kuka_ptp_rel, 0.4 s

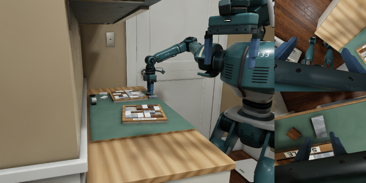R joints 68 134 -89 114 -82 71 3, 124 -584 56, 0 0 -100, 40 91 0, 45. L joints 133 18 -111 72 -50 98 -131, 480 96 335, 0 0 -100, 0 -100 0, 110. Torso joints 352. Base. Camera 1024 361 398, -62 -74 -25, -77 64 -1

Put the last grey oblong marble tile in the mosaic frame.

R: PTP_REL {A1 -0.05, A2 -0.11, A3 -1.47, A4 0.67, A5 -0.83, A6 -1.47, A7 0.64}
